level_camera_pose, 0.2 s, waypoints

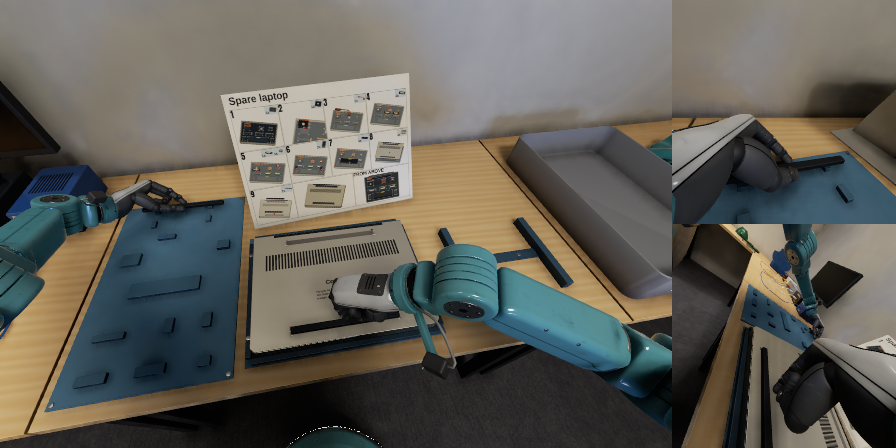R 20 464 180, -13 99 5, -93 -14 35, 0, tips 21 44 80, 17 48 125, 6 44 75. L -398 510 483, 78 62 13, 17 0 -99, 0, tips 15 -35 124, 16 -58 125, 6 -44 67. Base. Camera 529, 0 77 63, 100 0 0
R505616295487599505407486535000t500500500i500500500m500500500 L400628371578562513517500401000t500500500i500500500m500500500 B500500500

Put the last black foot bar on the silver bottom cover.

Rt500501501i500499500 L400628371577562513517500401000t501490497i502510497m500500498
